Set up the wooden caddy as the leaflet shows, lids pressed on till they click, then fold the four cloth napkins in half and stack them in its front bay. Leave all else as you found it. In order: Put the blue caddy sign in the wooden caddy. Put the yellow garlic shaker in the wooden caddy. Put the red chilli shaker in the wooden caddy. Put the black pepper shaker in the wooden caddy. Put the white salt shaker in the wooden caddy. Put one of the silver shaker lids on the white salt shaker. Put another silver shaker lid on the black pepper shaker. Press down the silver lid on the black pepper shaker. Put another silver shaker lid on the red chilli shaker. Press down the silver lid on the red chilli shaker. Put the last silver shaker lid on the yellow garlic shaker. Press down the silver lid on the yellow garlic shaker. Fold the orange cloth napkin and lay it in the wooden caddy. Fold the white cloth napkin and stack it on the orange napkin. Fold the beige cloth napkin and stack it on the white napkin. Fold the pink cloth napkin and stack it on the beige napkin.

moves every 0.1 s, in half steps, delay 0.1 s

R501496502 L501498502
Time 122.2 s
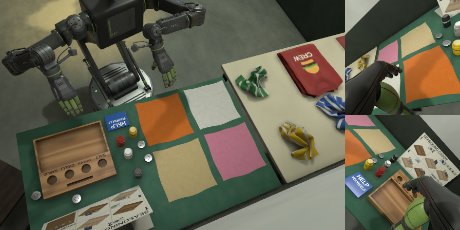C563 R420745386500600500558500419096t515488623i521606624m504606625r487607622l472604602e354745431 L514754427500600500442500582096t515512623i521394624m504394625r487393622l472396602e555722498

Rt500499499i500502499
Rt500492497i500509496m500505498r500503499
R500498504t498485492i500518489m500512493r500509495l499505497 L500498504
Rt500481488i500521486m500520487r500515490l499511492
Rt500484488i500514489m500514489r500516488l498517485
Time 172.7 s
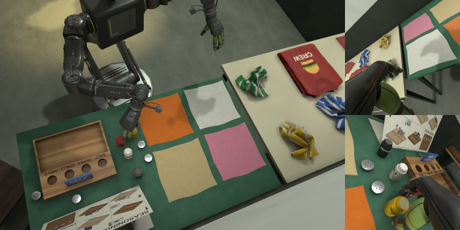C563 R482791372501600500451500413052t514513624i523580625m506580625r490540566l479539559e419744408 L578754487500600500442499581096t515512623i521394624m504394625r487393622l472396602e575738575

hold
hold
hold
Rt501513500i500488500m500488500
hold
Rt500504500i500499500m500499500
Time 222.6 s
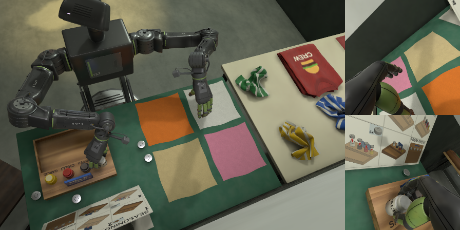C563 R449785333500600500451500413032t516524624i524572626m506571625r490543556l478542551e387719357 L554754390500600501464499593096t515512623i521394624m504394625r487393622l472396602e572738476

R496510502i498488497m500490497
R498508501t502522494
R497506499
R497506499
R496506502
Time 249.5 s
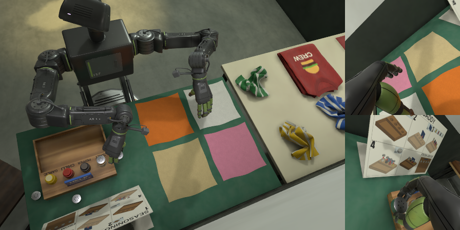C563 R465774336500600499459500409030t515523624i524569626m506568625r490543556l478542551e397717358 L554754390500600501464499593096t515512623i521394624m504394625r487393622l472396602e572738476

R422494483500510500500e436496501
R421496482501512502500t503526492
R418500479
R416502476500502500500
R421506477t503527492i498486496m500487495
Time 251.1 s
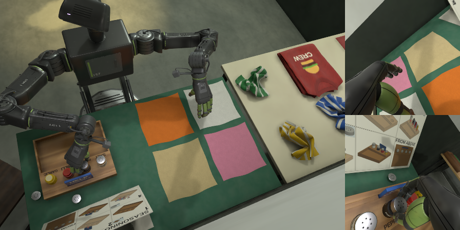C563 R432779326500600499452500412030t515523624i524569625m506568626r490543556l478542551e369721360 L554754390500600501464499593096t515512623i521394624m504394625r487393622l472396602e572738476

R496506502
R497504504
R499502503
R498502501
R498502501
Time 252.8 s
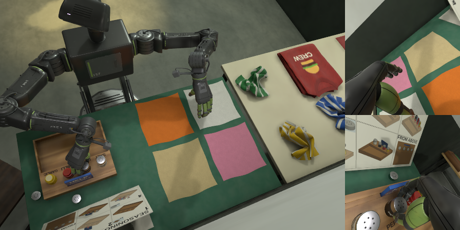C563 R432782326500600499452499412030t515523624i524569625m506568625r490543556l478542551e369723359 L554754390500600500464499593096t515512623i521394624m504394625r487393622l472396602e572738476

R498498501
hold
hold
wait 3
R498502501
R498508501t503528491
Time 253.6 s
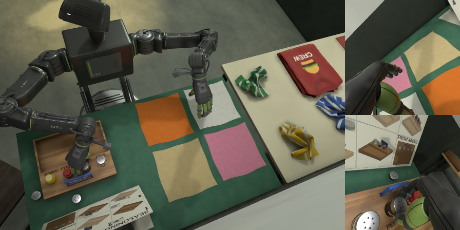C563 R432782326500600499452500412030t515523624i524569625m506568625r490543556l478542551e369723359 L554754390500600501464499593096t515512623i521394624m504394625r487393622l472396602e572738476

R497512504
R497516504i498486496
R496520502t503529491i498485496m499486495
R496520502
R496522502
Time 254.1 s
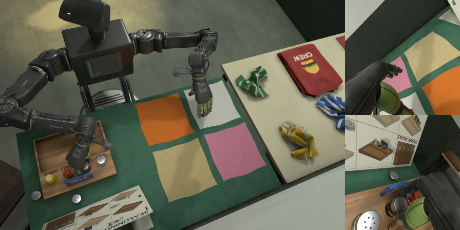C563 R432783326501600498452499412030t515524624i524569625m506568625r490543556l478542551e369723359 L554754390500600500464500593096t515512623i521394624m504394625r487393622l472396602e572738476

hold
R496522502
R496524502
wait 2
Rt503533488i497483495m500484494
R496526502t503535487i497482495m500482494
R496530502t503536486i497481494m500482493
R496532502
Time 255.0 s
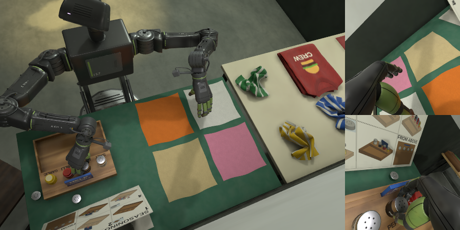C563 R432783326501600497452498412029t515523624i524568625m505567624r490543556l478542551e369724359 L554754391500600500464500593096t515512623i521394624m504394625r487393622l472396602e572738476

hold
R496534502
hold
R497534504
hold
R497536504
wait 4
R497530504
R497524504
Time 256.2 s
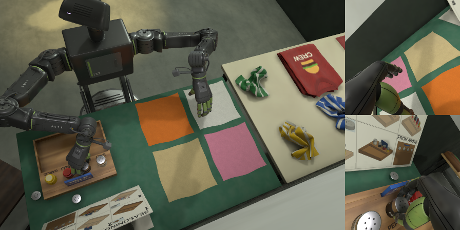C563 R432784326500600497452497412029t515523624i524568625m505567623r490543556l478542551e369724359 L554754391500600500464500593096t515512623i521394624m504394625r487393622l472396602e572738476

R497516504
R497510504
R497504504
R497498504
R497494504
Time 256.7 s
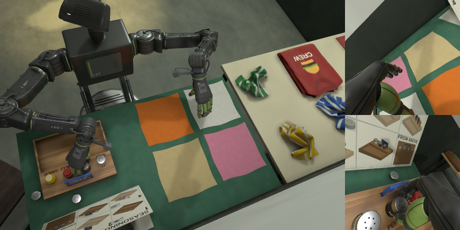C563 R432783326500600499452499412029t515523624i524568625m505567624r490543556l478542551e369724359 L554754390500600501464499593096t515512623i521394624m504394625r487393622l472396602e572738476

R498492501
hold
hold
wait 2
R496500502t503528491i498486496m500486495
Rt501510498i499495499m500495499
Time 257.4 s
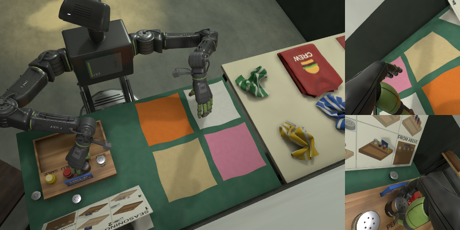C563 R432782326500600499452500412030t515523624i524568625m505567625r490543556l478542551e369723359 L554754390500600501464499593096t515512623i521394624m504394625r487393622l472396602e572738476

Rt500499500i500501500m500501500
Rt500497500i500503500m500503500
Rt500496500i500505500m500505500
Rt500493500i500509500m501509500r500500503l501498504
Rt500495500i500506500m501507500r500499503l500499503
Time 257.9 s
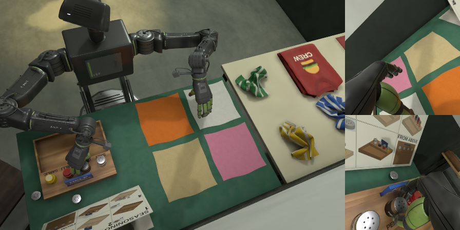C563 R432783326500600500452500412045t515516624i524576625m505575625r490542557l478540553e369723359 L554754390500600501464499593096t515512623i521394624m504394625r487393622l472396602e572738476

Rt500498500m501504500r500498507l501498506
Rt500501500r500499504l500500503
Rl500500503
Rr500500502l500500502
hold
Rr500500502
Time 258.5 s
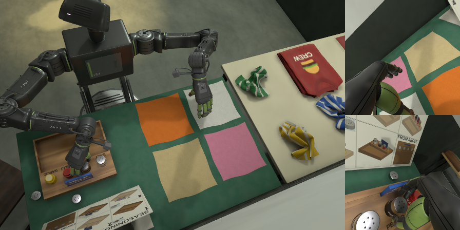C563 R432783326500600500452500412046t515516624i524578625m506577625r490541564l478540558e369723359 L554754390500600501464499593096t515512623i521394624m504394625r487393622l472396602e572738476

R498496501r500500502l501500501
R498490501
R499482503
R499476503r500499501
R496476502
hold
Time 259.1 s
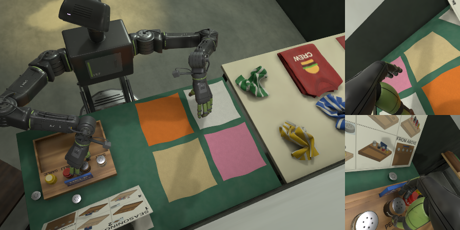C563 R432778326500600499452500412046t515516624i524578625m506577625r490540566l479540559e368722360 L554754390500600501464499593096t515512623i521394624m504394625r487393622l472396602e572738476

hold
R498498501
Rt500505500i500495500m500496500
R498496501
Rt500505500i500495500m500495500
Rt500504500i500495500m501496500
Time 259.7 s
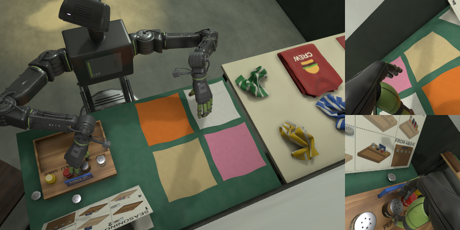C563 R432778326500600500452500412037t515521624i524573625m506573625r490540566l479540559e368722360 L554754390500600501464499593096t515512623i521394624m504394625r487393622l472396602e572738476

Rt500504500i500496500m501496500
Rt500504500i500495500m500496500
Rt500504500i500496500m500495500
Rt500504500i500495500m500495500
Rt500504500i500495500m500495500
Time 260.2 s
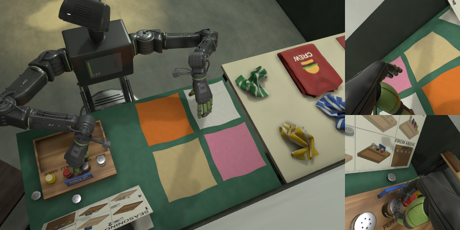C563 R432778326500600500452500412024t515526624i524566625m507566625r490540566l479540559e368722360 L554754390500600501464499593096t515512623i521394624m504394625r487393622l472396602e572738476

Rt500504500i500495500m500495500
Rt499504500i500495500m500495500
Rt499504500i500495500m500495500
Rt500505500i500495500m500495500
Rt500505500i500495500m500495500
